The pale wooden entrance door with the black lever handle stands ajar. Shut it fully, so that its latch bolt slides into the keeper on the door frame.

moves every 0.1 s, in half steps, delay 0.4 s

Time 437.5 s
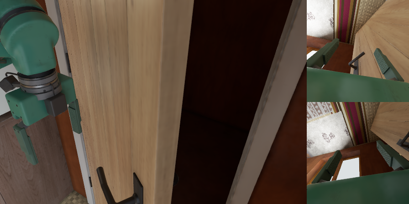C533 R426572289500600500554500584104e340544274 L447589346500600500554500584104e364558376

hold
L504490499502500493500
L513474497507500479500
L526456497510500467500
L538442500513500462500
L548440506513500459500
Re500498500 L550446509513500459500e512526506
L546458510512500463500e509528505
Re500500500 L537468509511500469500e505526506
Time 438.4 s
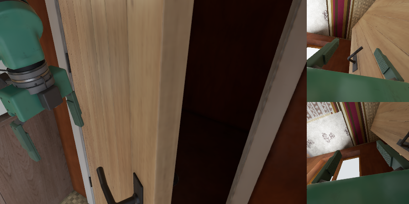C533 R426572289500600500554500584104e340544274 L450584346514599504553489584104e363560378

L525480506508500478500
hold
L503498500
hold
hold
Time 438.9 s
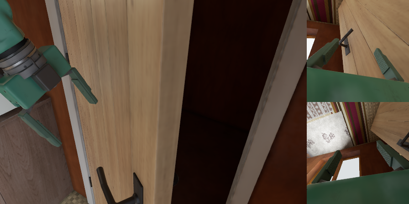C533 R426572289500600500554500584104e340544274 L461573348542590514546466582104e365565379

L511500507
L521500514
L528500516
L527500515
L530502515
L535500518500500497500
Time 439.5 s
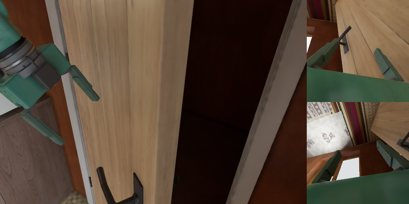C533 R426572289500600500554500584104e340544274 L462572348544588515545463581104e365566380

L548502526501500494500
L558502536502500493500
L569502545502500493500
L578502553504500492500
L583502560504500492500
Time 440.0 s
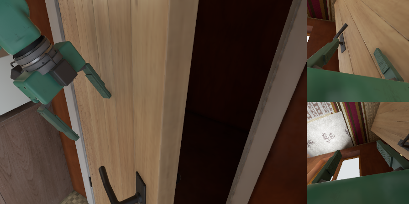C533 R426572289500600500554500584104e340544274 L468572352545588515545464582103e368568376

L582502563504500492500
L578500563504500492500
L573502564503500490500
L569502565503500490500e539500498
L563502565502500493500e536498500
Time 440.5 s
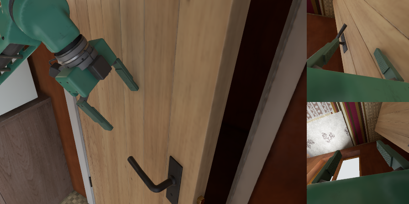C533 R426572289500600500554500584104e340544274 L484573362549586516543460581104e376571371

L558500561502500493500
L553502558502500493500
L548502554502500493500
L542502551502500493500
L536500546
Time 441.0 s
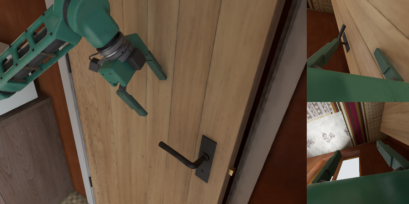C533 R426572289500600500554500584104e340544274 L502574377554582518541456580104e387571369

L531502542502498496500
L528502539502498496500
L526500533502500496500
L521500530
L517500525500500497500
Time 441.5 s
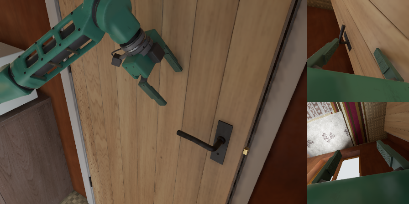C533 R426572289500600500554500584104e340544274 L513574390558579519539453579104e394571371

L516502523500500497500
L514502524500500497500
L517502528
L520502532
L519502531
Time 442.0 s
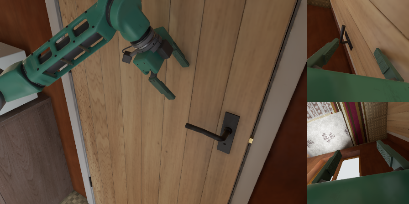C533 R426572289500600500554500584104e340544274 L518574398560578520537451579104e399571372

hold
hold
L507502512
hold
L498502501
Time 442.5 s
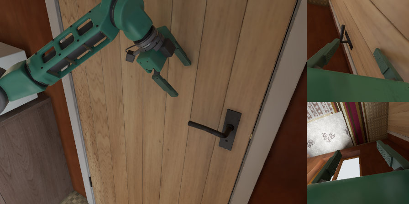C533 R426572289500600500554500584104e340544274 L520574400561577520537451579102e401571373

L481502482
L457500455
L434502425
L424502412
L426500416
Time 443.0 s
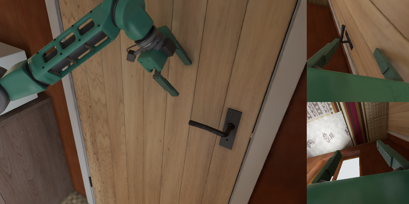C533 R426572289500600500554500584104e340544274 L521574401561577520537450579103e401571373

L436498428
L451500444
L469500463
L485500481
hold
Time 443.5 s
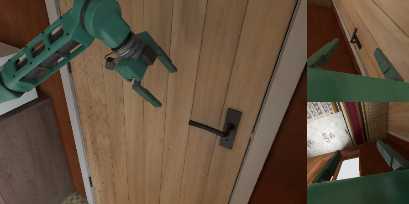C533 R426572289500600500554500584104e340544274 L507574386561577520537450579104e386573370

hold
hold
hold
hold
hold
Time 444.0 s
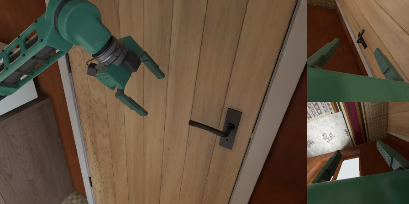C533 R426572289500600500554500584104e340544274 L500574378561577520537450579104e379573370

hold
hold
hold
hold
hold
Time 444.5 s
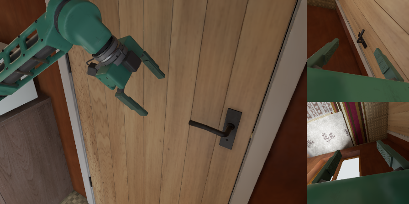C533 R426572289500600500554500584104e340544274 L500574378561577520537450579104e380573370

hold
hold
hold
hold
hold
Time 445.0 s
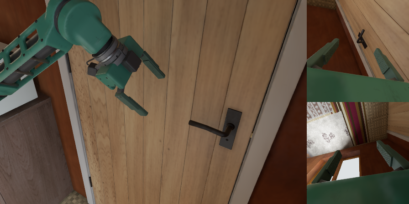C533 R426572289500600500554500584104e340544274 L500574378561577520537450579104e380573370

done
